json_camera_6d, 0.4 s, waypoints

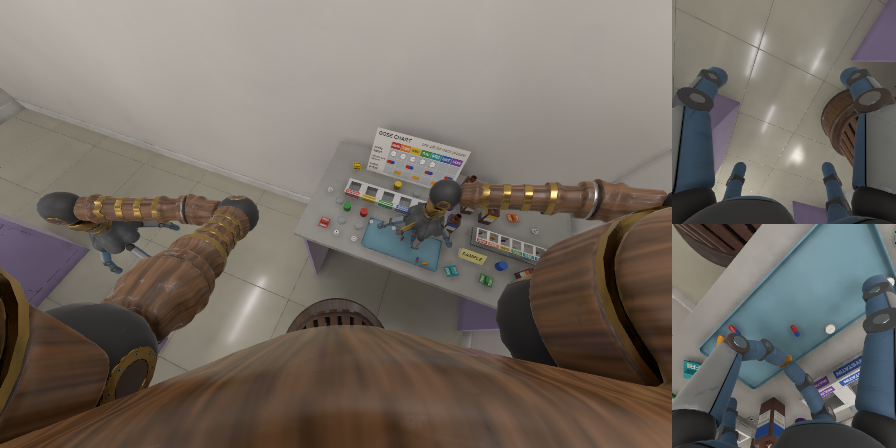R 297 46 867, 0 45 89, 30 -85 43, 5, tips 0 -10 162, 132 0 168, 0 15 162, -132 0 168. L -681 86 817, 0 44 90, 67 -66 33, 195, tips 0 110 179, 110 0 179, 0 -110 179, -110 0 179. Camera 841, 0 -45 -90
{"right": {"position": [0.297, 0.046, 0.867], "rotation": [-0.955, -0.267, 0.131, 0.297, -0.854, 0.428], "gripper": 0.005, "thumb": [0.000, -0.010, 0.162], "index": [0.132, 0.000, 0.168], "middle": [0.000, 0.015, 0.162], "ring": [-0.132, 0.000, 0.168]}, "left": {"position": [-0.681, 0.086, 0.817], "rotation": [-0.742, -0.602, 0.295, 0.671, -0.663, 0.332], "gripper": 0.195, "thumb": [0.000, 0.110, 0.179], "index": [0.110, 0.000, 0.179], "middle": [0.000, -0.110, 0.179], "ring": [-0.110, 0.000, 0.179]}}

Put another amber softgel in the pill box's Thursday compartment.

{"right": {"position": [0.436, 0.050, 0.813], "rotation": [-0.976, -0.196, 0.097, 0.218, -0.869, 0.444], "gripper": 0.002, "thumb": [0.000, -0.009, 0.162], "index": [0.132, 0.000, 0.168], "middle": [0.000, 0.013, 0.161], "ring": [-0.132, 0.000, 0.168]}, "left": {"position": [-0.681, 0.086, 0.816], "rotation": [-0.742, -0.602, 0.295, 0.671, -0.663, 0.332], "gripper": 0.195, "thumb": [0.000, 0.110, 0.179], "index": [0.110, 0.000, 0.179], "middle": [0.000, -0.110, 0.179], "ring": [-0.110, 0.000, 0.179]}}
